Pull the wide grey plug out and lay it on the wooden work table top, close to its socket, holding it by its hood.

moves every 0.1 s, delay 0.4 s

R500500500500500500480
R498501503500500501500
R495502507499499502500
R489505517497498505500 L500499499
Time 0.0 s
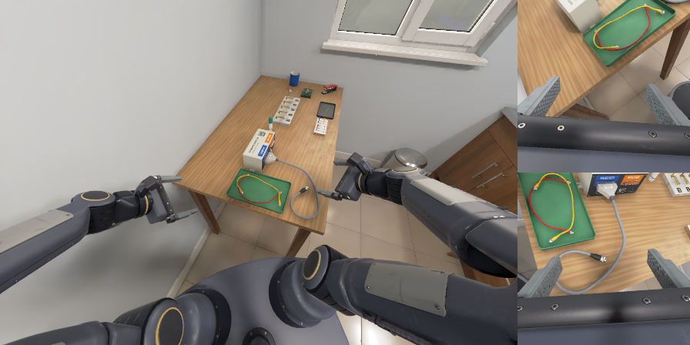C551 R560617340462568563557464574110e559534243 L444621325547566559550535421110e420535228

R483508528496497508500
R478511536495496510500
R476512541494496510500
R476512542494496509500
R475511543494495509500
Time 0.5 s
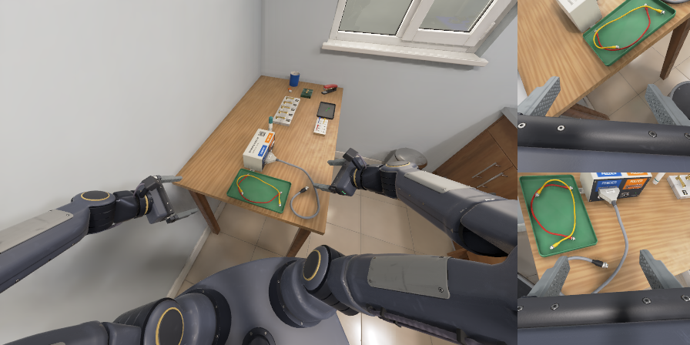C551 R555620348455567559557471576090e565533253 L444621325547566559550535421110e420535228

R475512543494495507500
R477513542495494504500
R477514542495494502500
R477515541494494499500
R478517538493493495500
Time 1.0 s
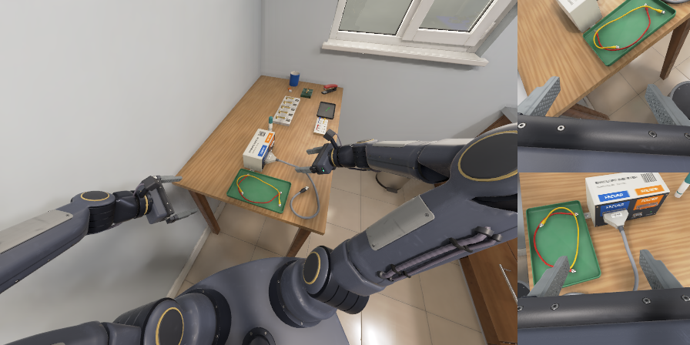C551 R542627371440565546553490584090e575538284 L444621325547566559550535421110e420535228

R479520535493493491500
R482521529494494488500
R487519519495495488500
R491515511495496490500
R494512506496498492500
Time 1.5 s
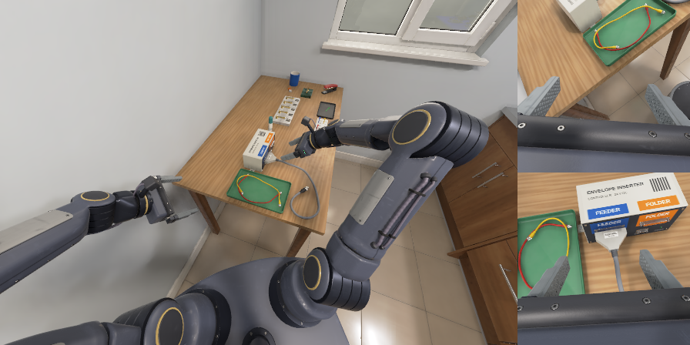C551 R530637393438573529542499591090e571549311 L444621325547566559550535421110e420535228

R495509502498499494500
R497505500499499496500
R499502500
hold
hold
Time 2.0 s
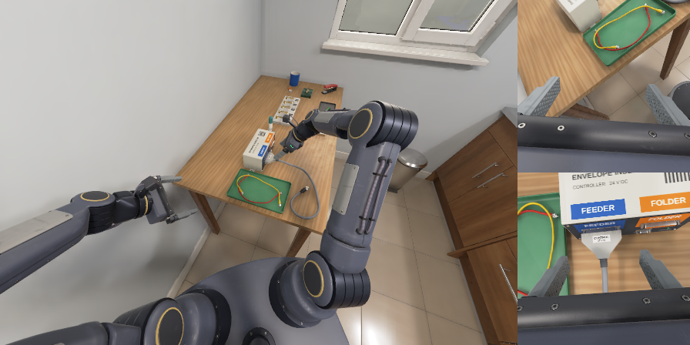C551 R525645399450585519536500593090e562554322 L444621324547566559550535421110e421535227

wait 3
R500499498
hold
hold
R500499499500500500492
R497502500
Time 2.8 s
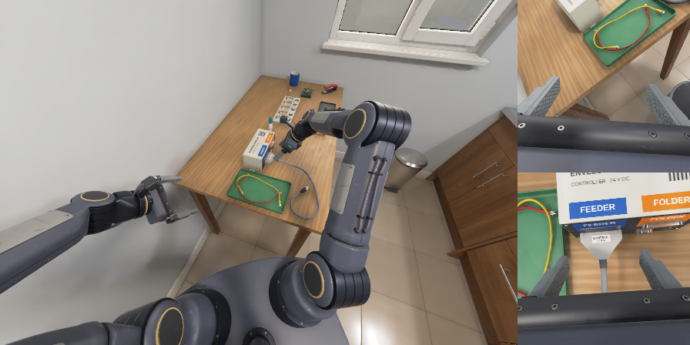C551 R524646399452586518535500594090e561554322 L444621324547566559550535421110e421535227

R492506501
R487512503
R484516503
R484518504
R486517504
R490514503
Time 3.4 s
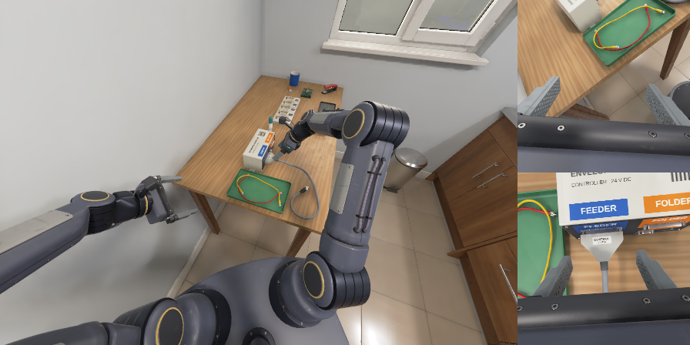C551 R522648400452586518535500594082e559556324 L444621324547566559550535421110e421535227

R494510501
R496506500
R498503500
hold
R499500499
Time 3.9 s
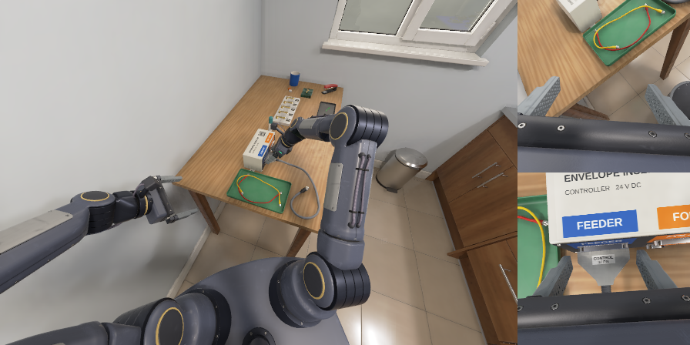C551 R515657402452586518535500594082e556561329 L444621324547566559550535421110e421535227

R500500499500500500460
R500500499500500500460
R500499499500500500460
R500499499
R500499499500500500460
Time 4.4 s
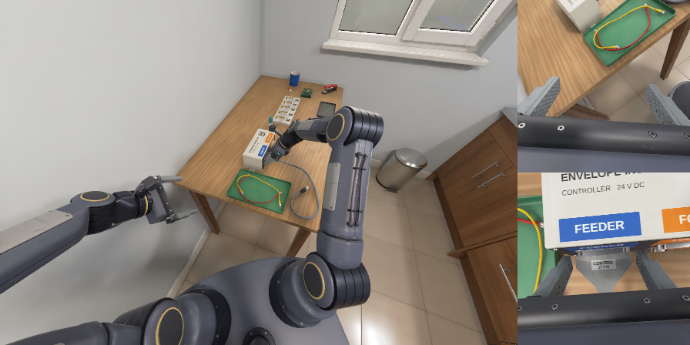C551 R514659402452586518535500594082e555562330 L444621324547566559550535421110e421535227

R501499499500500500490
R501499499500500500490
R503499498500498500490
R506499497500496500500
R507499496500494499500
R508499496500494499500
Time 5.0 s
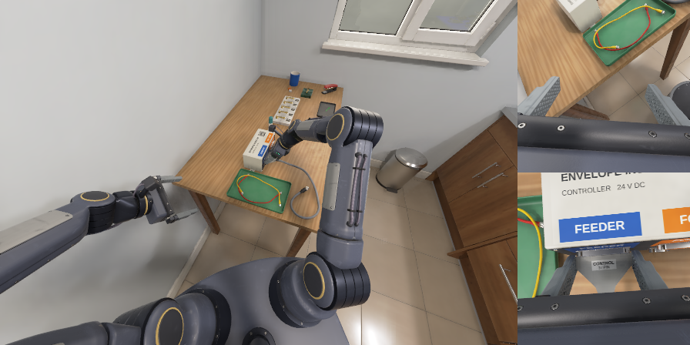C551 R514659402452586518535500594068e556562330 L444621324547566559550535421110e421535227

R508499496500499499500
R509499495500505499500
R509499495499509498500
R510499495499509498500
R511499495499504498500
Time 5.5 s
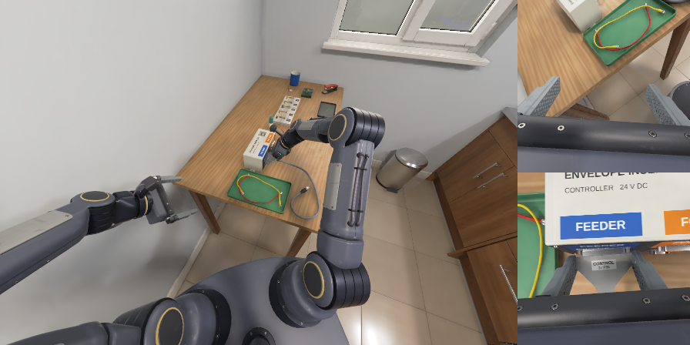C551 R515659402450585516531500595068e557562330 L444621324547566559550535421110e421535227

R513499495499497498500
R516499494499495498500
R518499493499496498500
R516499494
R507499497
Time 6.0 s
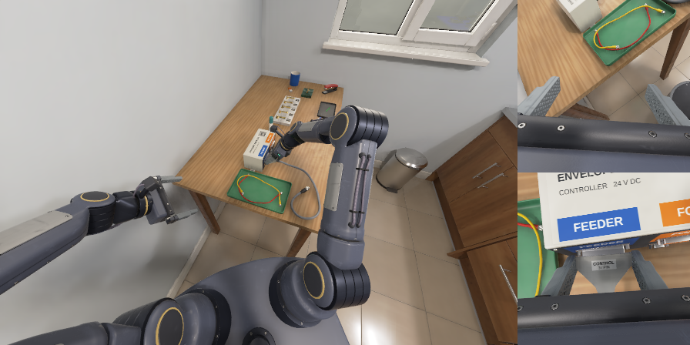C551 R515659401451585520538500592068e558561328 L445621324547566559550534421110e421535226

hold
R500499499
hold
R501499499 L501499499
hold
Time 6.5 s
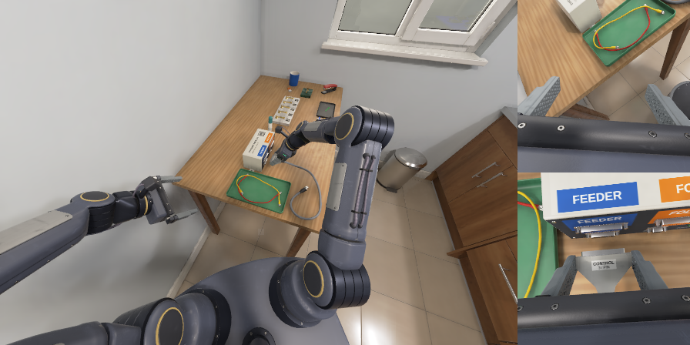C551 R521659400451586518535500594068e560560328 L444621324547566559550535421110e421535227

R503503498500500499500
R505507497500500498500
R506513497499500497500
R505518497499500497500
R503519498499500498500
R503517498
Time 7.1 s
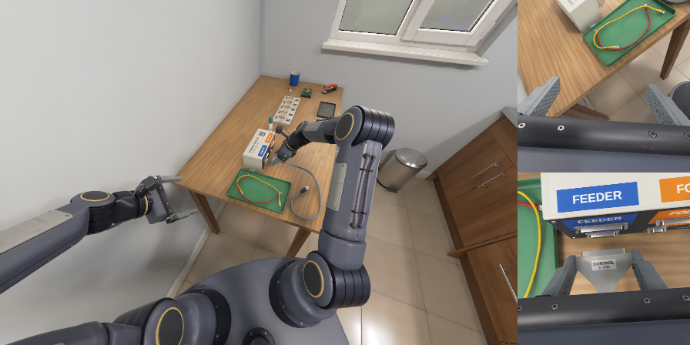C551 R522660399452586518535500594068e560561328 L444621324547566559550535421110e421535227

R501512499500500499500
R500508499
R500505499
R500503499
hold
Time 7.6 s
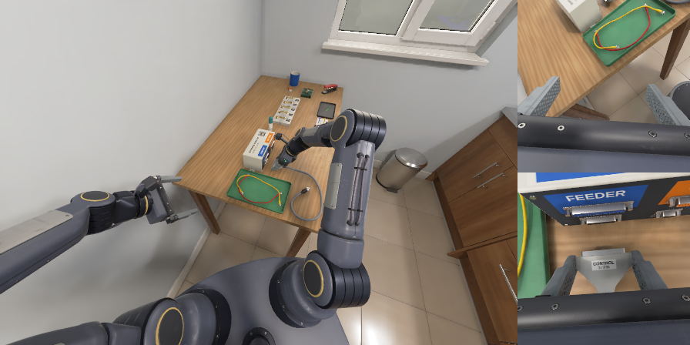C551 R524669399455588516535501594068e559565332 L444621324547566559550535421110e421535227

hold
R500501499500501500521
hold
hold
hold
hold
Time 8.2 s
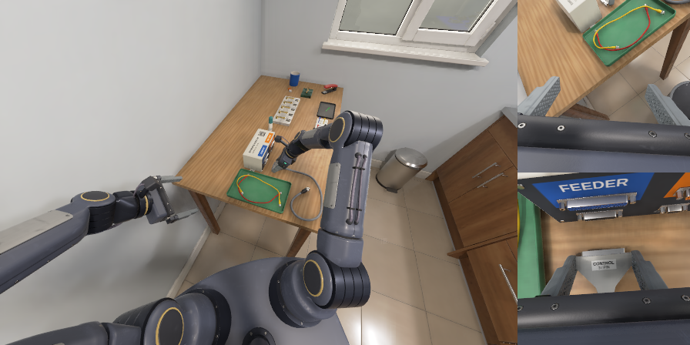C551 R524671399456588516535500594068e559566333 L444621324547566559550535421110e421535227

R500498499
R501495499
R503491498
R506482494
R509472490
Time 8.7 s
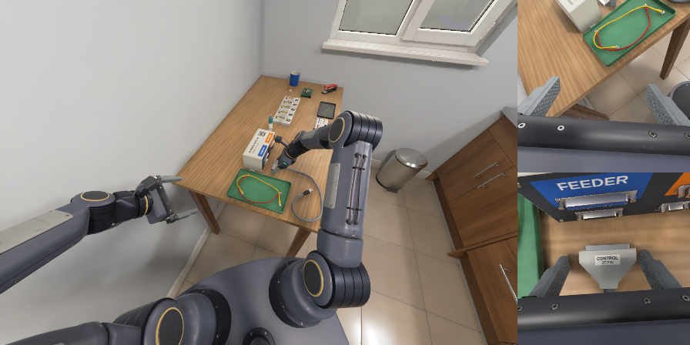C551 R524672399456588517535500593089e559566333 L444621324547566559550535421110e421535227

R512465487
R512463483 L500500499
R511464482
R510466481
R509472483
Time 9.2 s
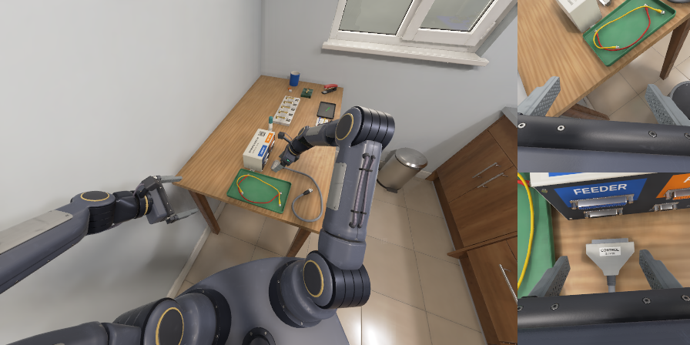C551 R527660395456588517536500593089e561558326 L444621324547566559550535421110e421535227

R506481487
R503489493
R501495497
hold
hold
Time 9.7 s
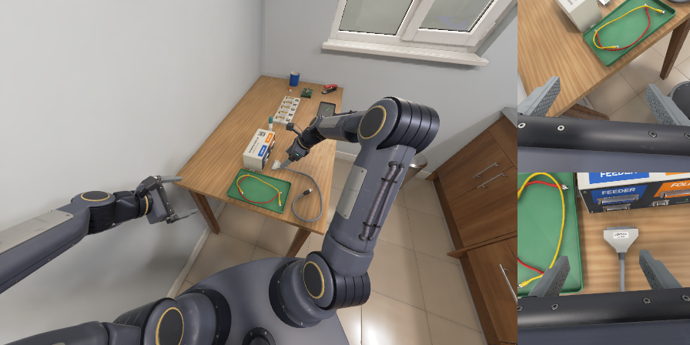C551 R532644387456588517536500593089e564547313 L444621325547566559550535421110e420535228

hold
hold
hold
hold
hold
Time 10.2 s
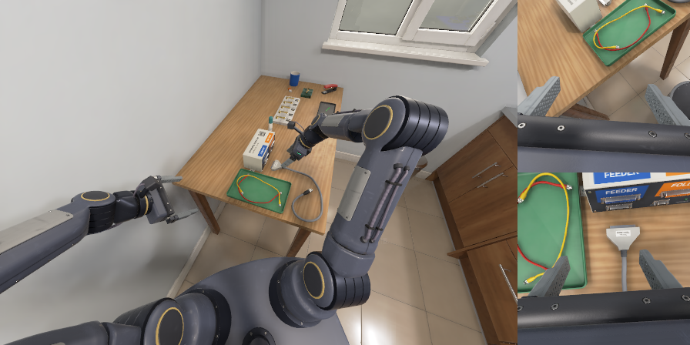C551 R533643386456588517536500593089e564547312 L444621325547566559550535421110e420535228

hold
hold
hold
hold
hold
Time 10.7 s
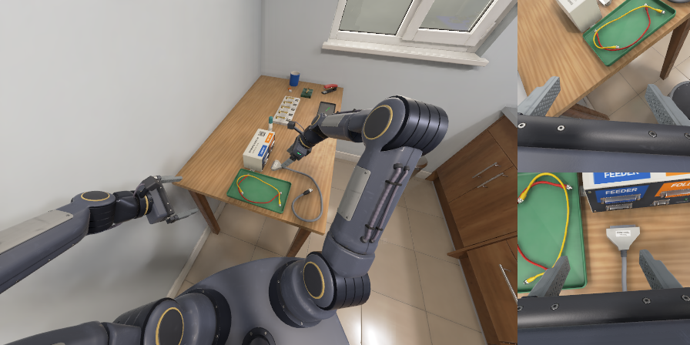C551 R533643386456588517536500593089e564547312 L444621325547566559550535421110e420535228

done
